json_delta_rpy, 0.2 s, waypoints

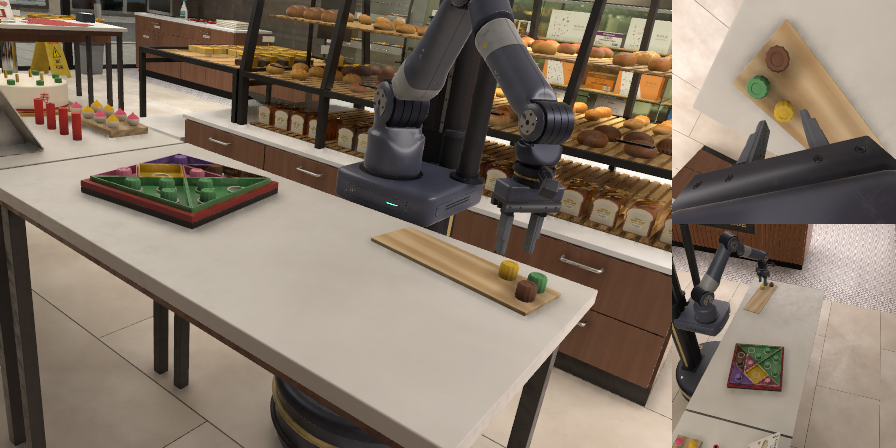R 315 434 891, 0 -1 -100, 82 -58 0, 46. Base. Camera 1285 745 1269, -75 -55 -36, -62 78 11

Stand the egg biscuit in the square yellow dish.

{"arm": {"position": {"x": 0.6, "y": 0.6, "z": -20.9}}}
